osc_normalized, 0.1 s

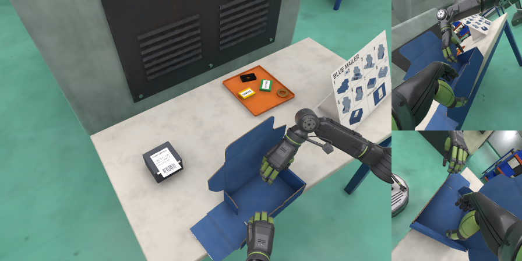R 540 -57 101, 0 0 -100, -11 99 0, 70, tips 15 4 124, 22 90 125, 3 89 125, -12 87 122, -27 87 110. L 410 112 90, 31 -32 -89, -62 65 -45, 60, tips 15 -10 124, 21 -84 126, 4 -85 125, -12 -85 121, -26 -83 111. Base. Camera 223 414 989, 56 -29 -77, -52 -85 -6

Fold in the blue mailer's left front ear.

[0.002, 0.023, -0.117, 0.002, 0.003, -0.022, -0.46, 0.000, 0.000, 0.000, 0.000, 0.000, 0.000, 0.000, 0.000, 0.000, 0.000, 0.000, 0.000, 0.000, 0.000, 0.000, 0.000, 0.003, 0.000, 0.000, 0.000, 0.000, -0.25, 0.000, 0.000, 0.000, 0.000, 0.000, 0.000, 0.000, 0.000, 0.000, 0.000, 0.000, 0.000, 0.000, 0.000, 0.000, 0.000, 0.000, 0.000]
